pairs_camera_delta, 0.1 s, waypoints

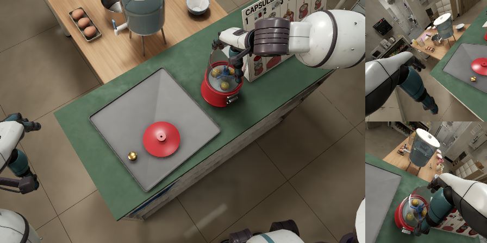R 150 -198 897, 1 42 91, -41 -83 39, 119, tips 22 -15 151, 30 136 151, 6 130 154. L -356 77 639, -3 36 93, 21 92 -34, 119, tips 21 14 152, 30 -130 154, 6 -130 154. Camera 962, 3 -36 -93

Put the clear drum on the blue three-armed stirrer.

R: position x=+3 y=+5 z=+1 rotation rx=+2.1 ry=-0.9 rz=+0.4 grip=-7 thumb thumb_x=-2 thumb_y=+21 thumb_z=+3 index index_x=-2 index_y=-26 index_z=+7 middle middle_x=+0 middle_y=-13 middle_z=+1 | L: position x=+0 y=+0 z=+0
